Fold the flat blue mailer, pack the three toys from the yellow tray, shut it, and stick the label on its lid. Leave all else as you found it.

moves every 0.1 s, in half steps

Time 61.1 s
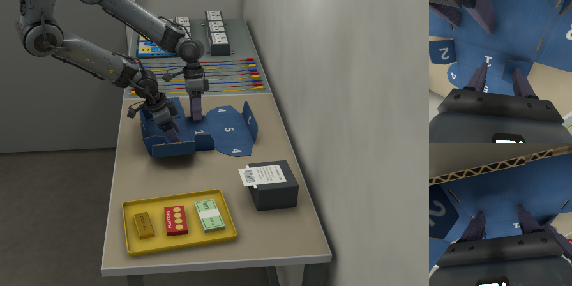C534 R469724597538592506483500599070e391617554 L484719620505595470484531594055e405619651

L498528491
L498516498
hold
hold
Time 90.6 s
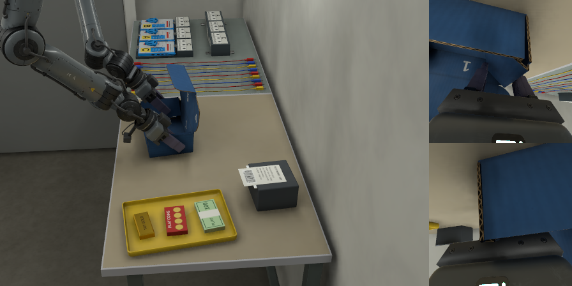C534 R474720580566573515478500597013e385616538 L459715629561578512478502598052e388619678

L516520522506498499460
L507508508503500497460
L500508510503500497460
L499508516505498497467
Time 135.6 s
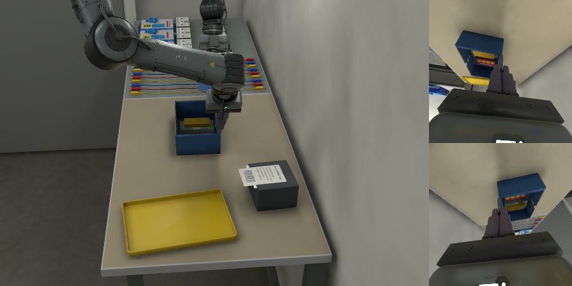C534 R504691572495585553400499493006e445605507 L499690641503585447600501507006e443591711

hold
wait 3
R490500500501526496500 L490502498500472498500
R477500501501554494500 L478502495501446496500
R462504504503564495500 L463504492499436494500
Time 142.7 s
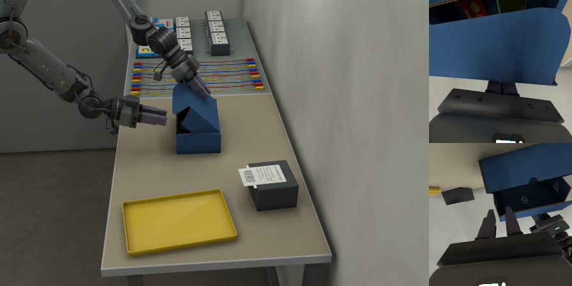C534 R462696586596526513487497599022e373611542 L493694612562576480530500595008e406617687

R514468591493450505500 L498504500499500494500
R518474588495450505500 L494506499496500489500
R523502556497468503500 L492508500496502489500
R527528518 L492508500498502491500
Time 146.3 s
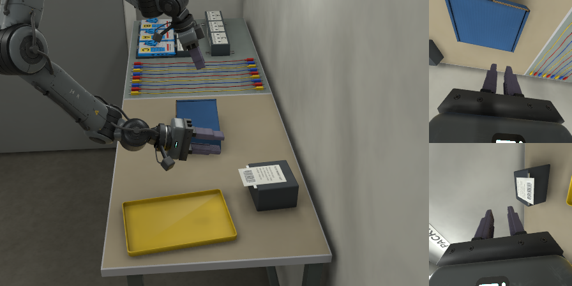C534 R504679524597521515479598497032e401602491 L489671621534594503493500600019e408618683

R496504501500500500500
hold
hold
hold
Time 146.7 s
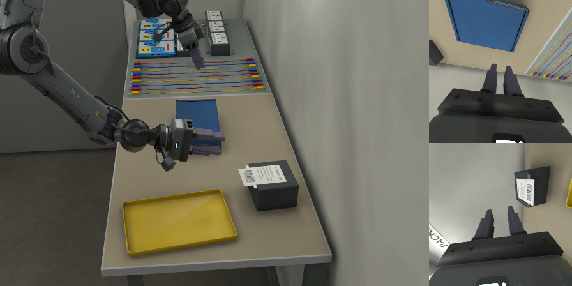C534 R504679524597521515480598497032e401602491 L488671621534594503493500600019e408618683

R500500502
R500500502
R500500502
hold
hold
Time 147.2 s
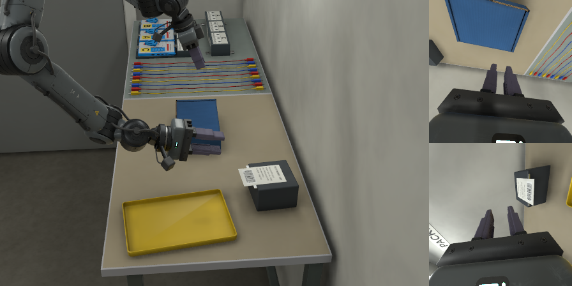C534 R504680524597521515479598497032e401602491 L488671621534594503493500600019e408618683

hold
R501532496500498500500 L502514500
R502566492500496500500 L502528502
R507580497500496500500 L499532504
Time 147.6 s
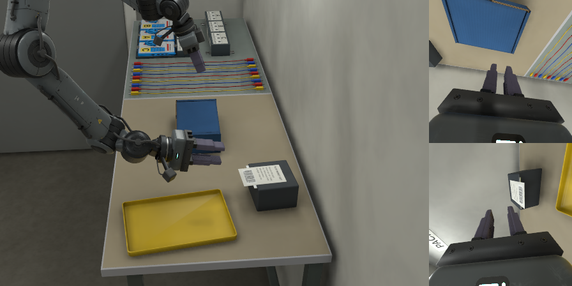C534 R504689523596521517480598497032e403606496 L489675621534594503493500600019e407618682

R510580500 L502532502
R518574504 L504532501500502500500
R523562505 L502532502
R527542506 L500532502
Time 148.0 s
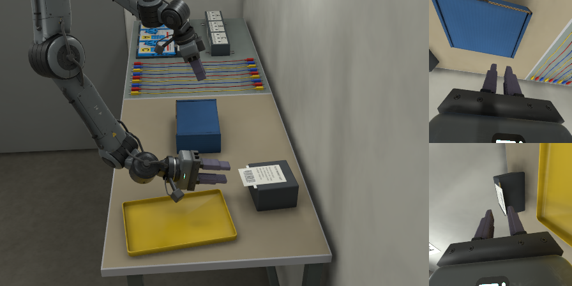C534 R508704525596520518480598497032e413615514 L489683622534594503493499600019e404619679

R534522505 L502532500
R542510505 L502532500498500500500
R548502506 L502530502
R542500507 L500518502
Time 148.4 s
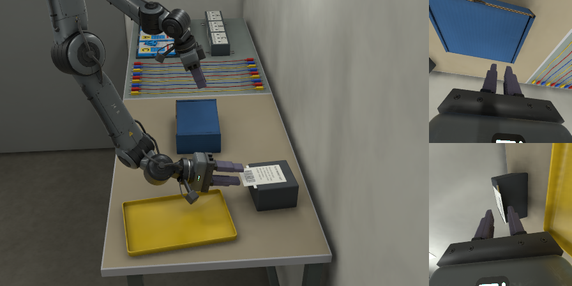C534 R518705526596520518480598496032e422617522 L489689622534594502493500600019e402620676

R530500504500500500468
R514502503
hold
hold
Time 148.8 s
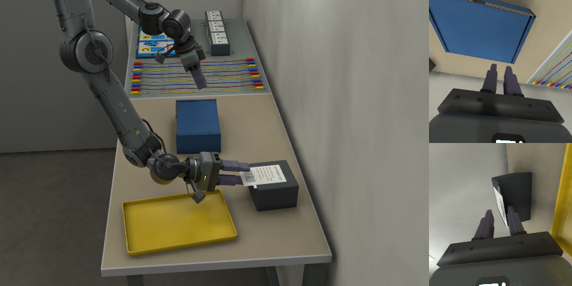C534 R520705527596520518480598496027e426617524 L489689622534594502493500600019e402620676

hold
hold
hold
hold
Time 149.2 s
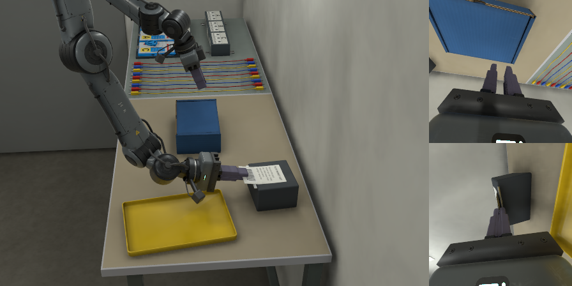C534 R520705527596520518480598496000e426617524 L489689622534594502493500600019e402620676

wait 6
R502500498
hold
hold
R499490496
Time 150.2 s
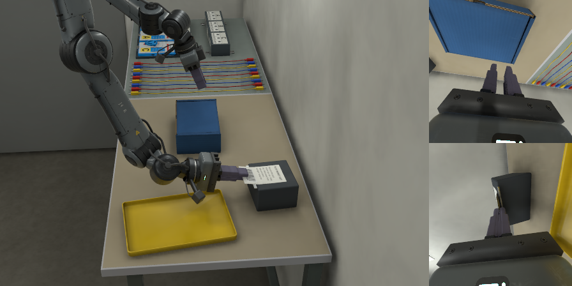C534 R520706526596521518480598496000e426617524 L489689622534594502493500600019e402620676

R491480494
R473468492
R457458493
R449450497
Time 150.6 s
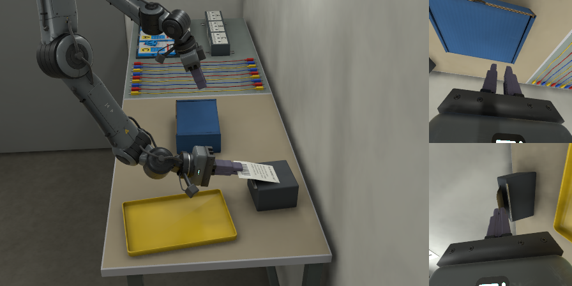C534 R515699525596521518479598496000e415614511 L489689622534594502494500600019e402620676

R447446507
R447452528e456470448
R453462549500496500500
R469480571500480500500
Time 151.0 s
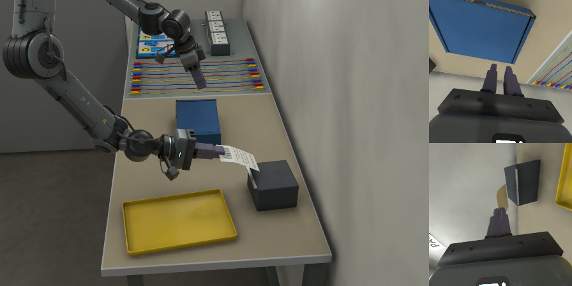C534 R504689531596521519479598496000e405608499 L489689622534594502494500600019e402620676

R480494586500462500500
R484500593498450500500
R484504595498442500500
R482506594500438502500
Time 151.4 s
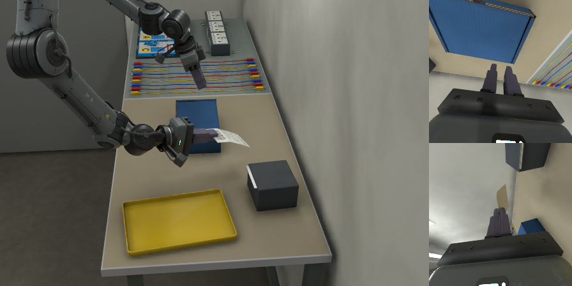C534 R500688548587522545481598489000e411605494 L489689622534594502493500600019e402620676

R481506592500438502500
R479506592498438502500 L501502496
R477508591498438502500 L501506494
R477506589498438502500 L502506492
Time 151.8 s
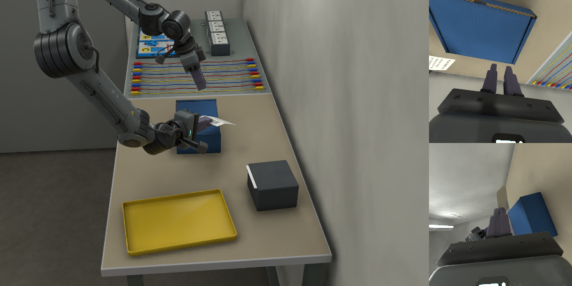C534 R494690571553524582488597480000e426603493 L489690621534594502493500600019e403620675

R477506587498438502500 L500504492
R478506585500438502500 L500506492
R478504583500440502500 L502506492
R481504582498450502500 L502506492
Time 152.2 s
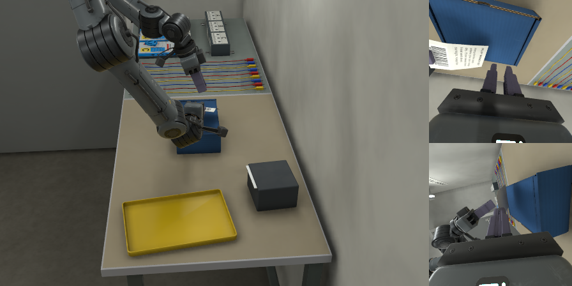C534 R488691590511525596498597476000e446602502 L490691619534594502493500600019e404620674

R486504575498464502500 L500504492
R490502547498480502500
R499500516498492500500
hold
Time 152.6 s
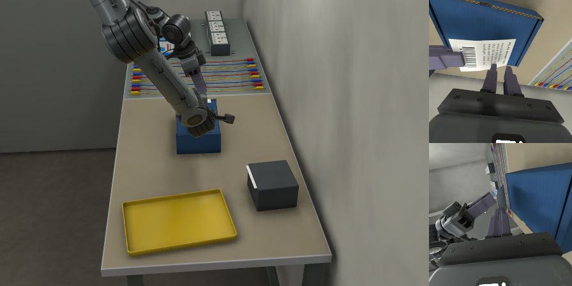C534 R486692600494526596502597474000e454602511 L490692618534594502493500600019e404620673

L500500498
R500500502
hold
hold
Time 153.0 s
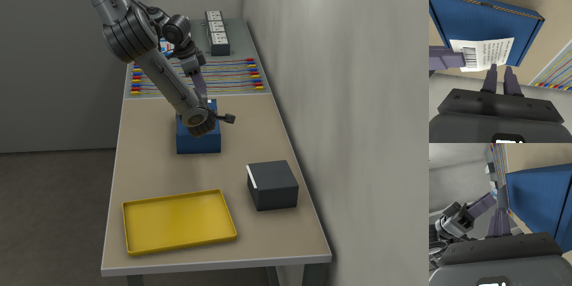C534 R486692600494526596502597474000e454602511 L490692618534594502493500600019e404620673

R498500502
hold
hold
hold
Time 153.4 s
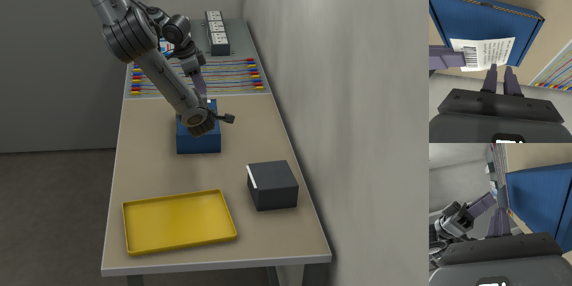C534 R486692600494526596502597474000e454602511 L490692618534594502493500600019e404620673

R500518500 L499510496
R496534499 L498522491
R495538493 L497530487
R499536485 L499538485
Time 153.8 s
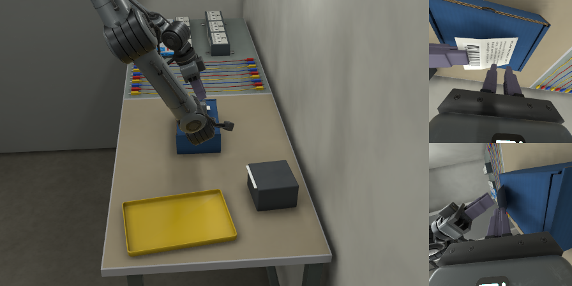C534 R485698600494526596502597474000e453605517 L489696617534594502493500600019e405620670

R501534484 L501546486
R502532488 L502550492
R501520496 L499544496
R500506500500500500511 L500536498
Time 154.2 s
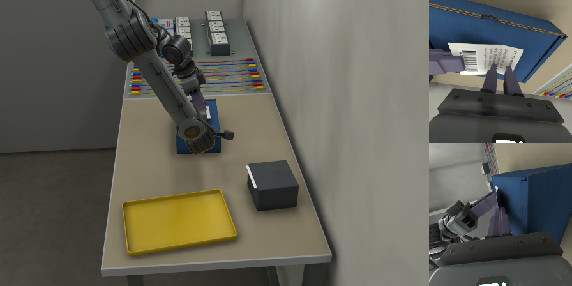C534 R486704597494526596502597474000e452609527 L489707614534594502493500600019e406620665

L500520498
hold
hold
hold
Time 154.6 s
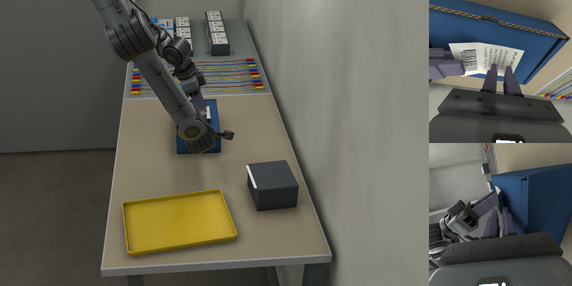C534 R485704597494526596502597474011e452609527 L490708614534594502494501600019e407620664

hold
hold
hold
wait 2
R501500494
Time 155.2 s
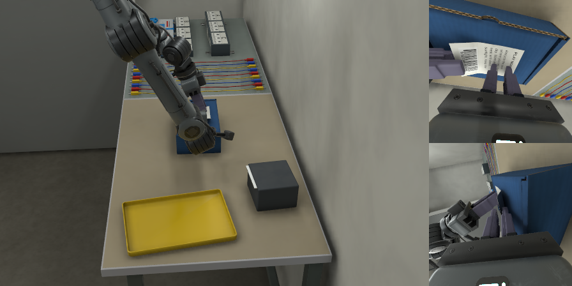C534 R486704597494526596502597474011e452609527 L490707614534594501494501600019e406620664

R501496474
R503492449 L498508500
R504484431 L500494490
R506476426 L501480476
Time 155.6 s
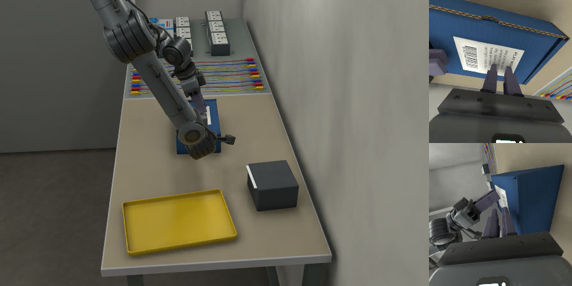C534 R486702588494526596502597474011e452607519 L489707614534594502494500600019e407620664

R505468419 L505474448
R506460422 L504486431
R505452429 L504502442
R502450443500500500540 L502516470
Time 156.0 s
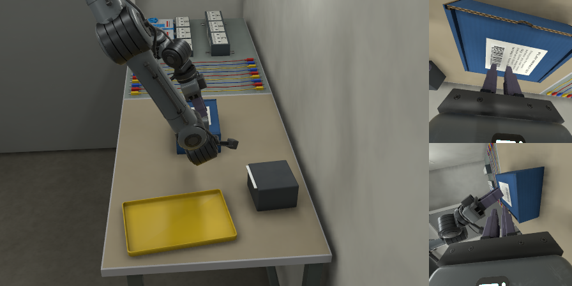C534 R487695573494526596502596474011e452598502 L490704602534594502494500600019e411619657

R500468471502500500540 L500524492
R499490494502500500540 L500524500
R499500504502500500540 L500516502
R500502500500500500540
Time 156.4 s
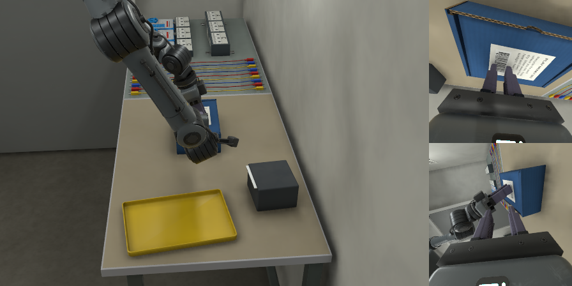C534 R487689567494526596502597474035e452595497 L490707600534594502493500600019e412618654

R502500500500500500540
R500500500500500500540
R500500500500500500537
hold
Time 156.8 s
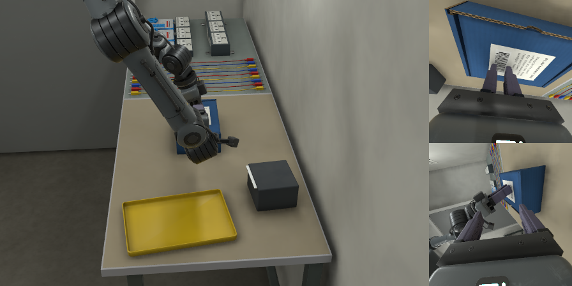C534 R487689567494526596502597474078e452595497 L490707600534594502493500600019e412618654

hold
L500506502
L497478505
L492446509500500500540
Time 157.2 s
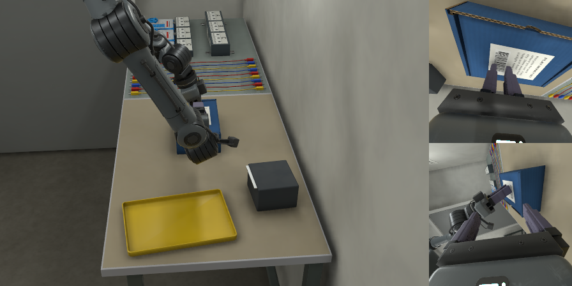C534 R487689567494526596502597474094e452595497 L490706600534594502493500600019e412619655

L482432517500500500540
L474436525500500500540
L463442531500500500540
L460444534500500500540
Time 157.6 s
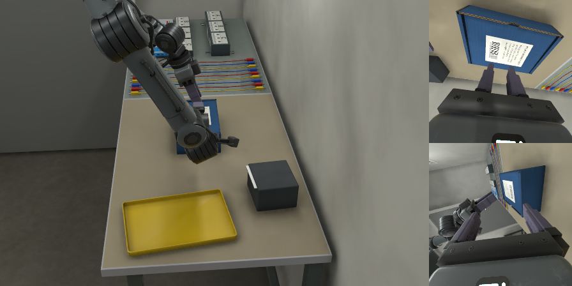C534 R487689567494526596502597474094e452595497 L485691605534594502494500600038e407620666

L457446538500500500540
L460452534500500500540
R500500500 L475472521502500500528
L492490507
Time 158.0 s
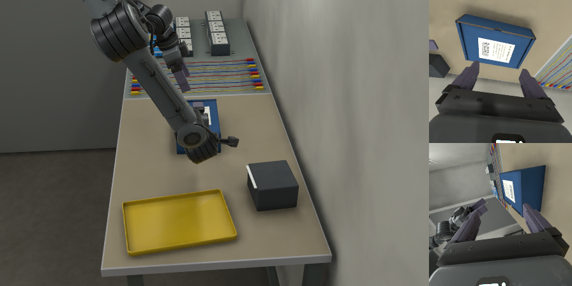C534 R487689567494526596502597474094e452595497 L477682612534594502494500600094e405619678

hold
hold
hold
hold
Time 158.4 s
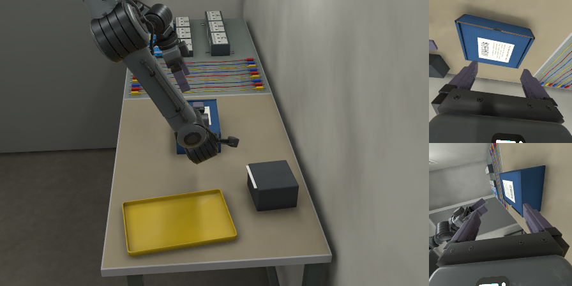C534 R487689567494526596502597474094e452595497 L477681612534594503494500600094e406619678

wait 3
R500500498
hold
hold
R502500500
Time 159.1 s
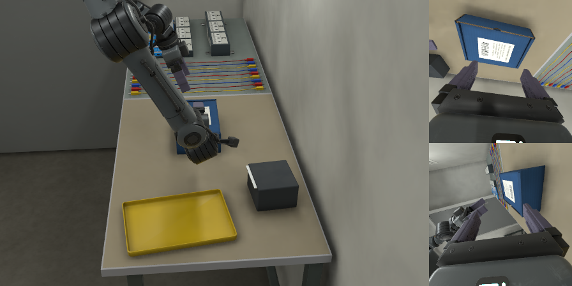C534 R487689567494526596502597474094e452595497 L477681612534594503494500600094e406619678

hold
hold
hold
hold
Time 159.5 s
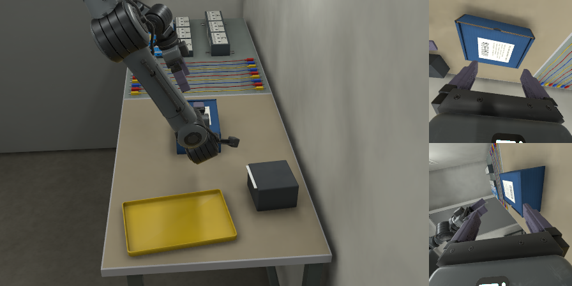C534 R488689567494526596502597474094e452595497 L477681612534594503494500600094e406619678

hold
hold
hold
hold
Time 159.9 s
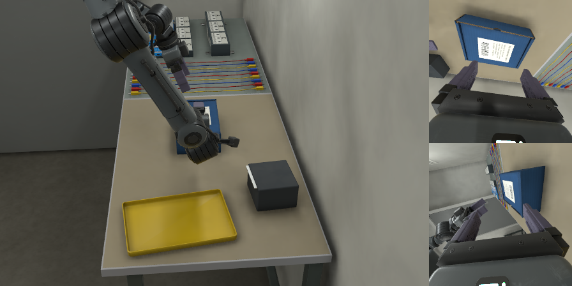C534 R488689567494526596502597474094e452595497 L477681612534594503494500600094e406619678

done
